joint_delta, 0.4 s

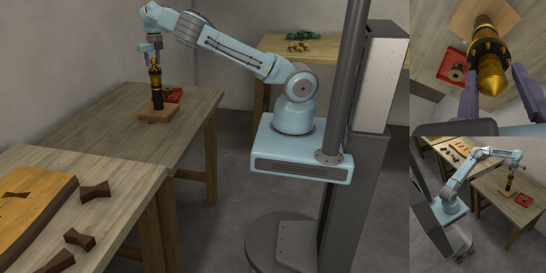R joints -18 62 -77 71 26 107 136, 654 -146 1031, 0 0 -100, 63 78 0, 38. Torso joints 520. Base. Camera 68 1087 1419, 26 -83 -49, -96 -28 -3

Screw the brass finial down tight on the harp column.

R506496512495490498475502 B500500500
